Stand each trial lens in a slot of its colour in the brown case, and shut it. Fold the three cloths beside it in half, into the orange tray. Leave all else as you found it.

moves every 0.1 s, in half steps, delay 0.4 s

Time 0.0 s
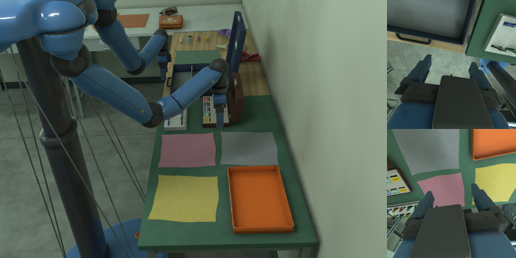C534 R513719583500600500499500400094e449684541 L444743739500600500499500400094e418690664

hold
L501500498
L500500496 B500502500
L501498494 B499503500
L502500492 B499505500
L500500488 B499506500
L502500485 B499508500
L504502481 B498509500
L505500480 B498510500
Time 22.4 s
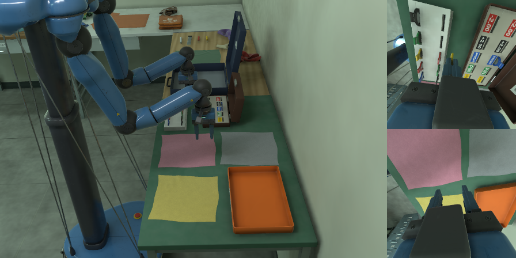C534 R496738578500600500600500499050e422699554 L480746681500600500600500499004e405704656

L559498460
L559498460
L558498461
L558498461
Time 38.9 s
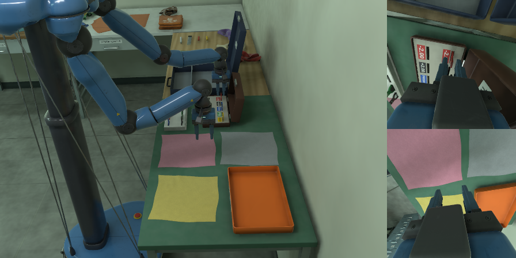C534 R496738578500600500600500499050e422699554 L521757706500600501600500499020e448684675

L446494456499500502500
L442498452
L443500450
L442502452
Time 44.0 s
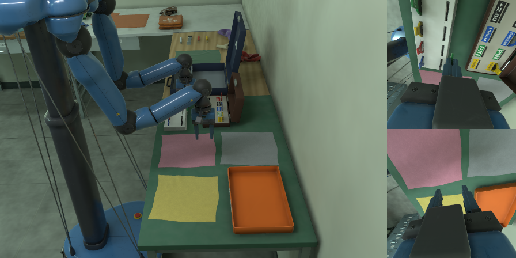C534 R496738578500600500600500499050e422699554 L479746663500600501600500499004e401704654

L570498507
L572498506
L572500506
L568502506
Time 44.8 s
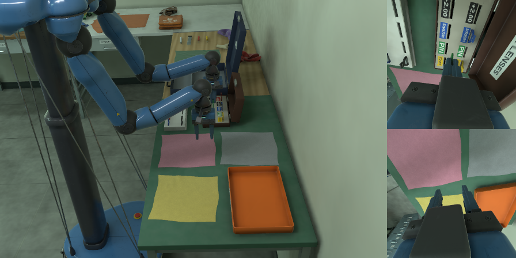C534 R496738578500600500600500499050e422699554 L511746666500600500600500499004e432696657

L502518501
L500510500
hold
hold
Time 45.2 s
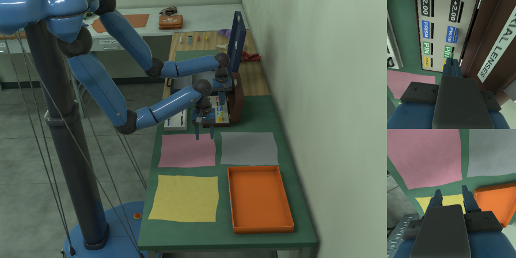C534 R497738578500600500600500499050e422699554 L520750667500600500600500499004e441692658

hold
L497500501
hold
hold
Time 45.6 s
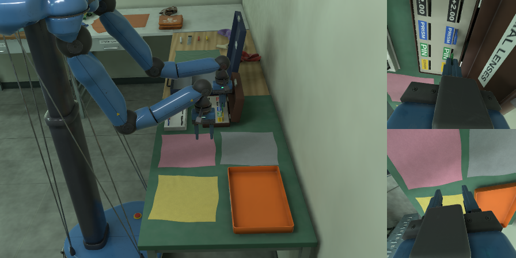C534 R496738578500600500600500499050e422699554 L521753667500600501600500499004e441692658

hold
L500502500
L500506500
L500508500
L500508500
L500508500
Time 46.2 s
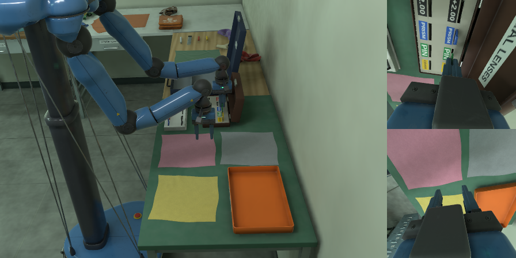C534 R496738578500600500600500499050e422699554 L521753667500600501600500499004e441692658

L500510500
L500510500
L498510499
L500510500
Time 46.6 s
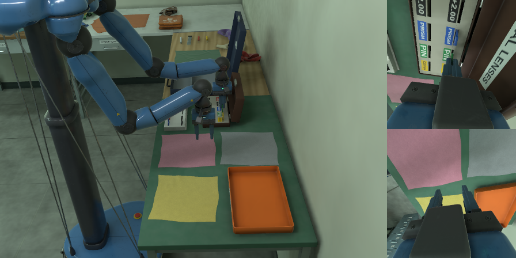C534 R496738578500600500600500499050e422699554 L521755667500600501600500499004e441692658

L498512499
L498510499
L498508499
L497508501
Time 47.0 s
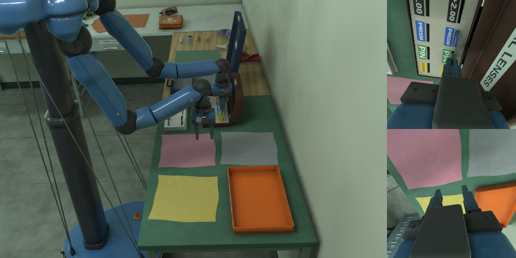C534 R496738578500600500600500499050e422699554 L521757667501600501600499499004e441692658

L499506502
hold
L498500499
hold
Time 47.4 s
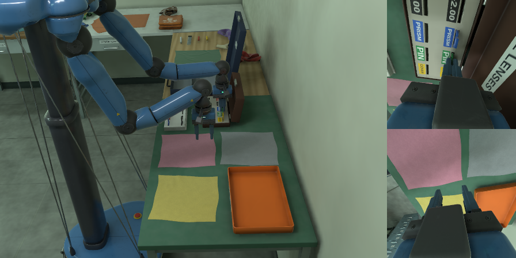C534 R496738578500600500600500499050e422699554 L521759667501600501600499499004e441692658

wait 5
L497498501
hold
hold
L497500501499500502516
hold
hold
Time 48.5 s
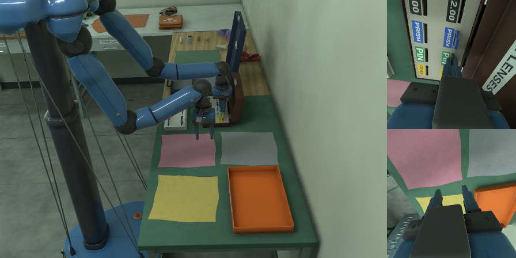C534 R497738578500600500600500499050e422699554 L521760667501600500600499499004e441692658

hold
hold
hold
L501498498
hold
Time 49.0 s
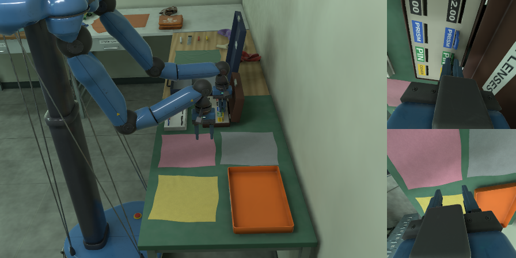C534 R496738578500600501600500499050e422699554 L520761667500600500600500499015e442691658

hold
hold
L500492500
L500482500
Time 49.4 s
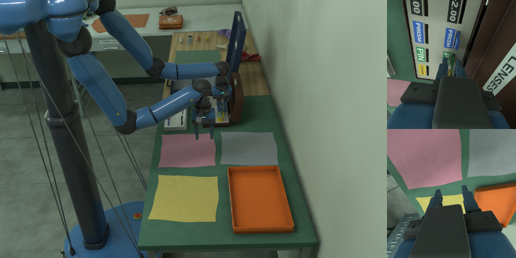C534 R496738578500600500600500500050e422699554 L520760667500600500600500499020e442691658

L500472500
L497464501
L489458496
L477458492
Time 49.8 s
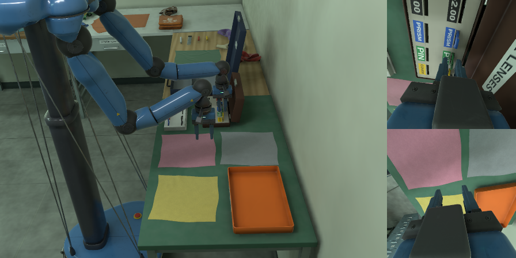C534 R496738578500600500600500499050e422699554 L521759667500600500600500499020e442691658

L459470487
L440486480
L430496477
L429500476
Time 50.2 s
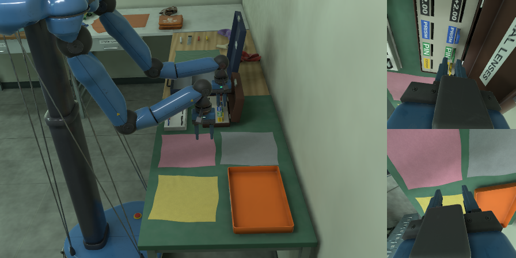C534 R496738578500600500600500499050e422699554 L519751666500600500600500499020e440692658

L430502474
L430502474
L430500477
L430500477
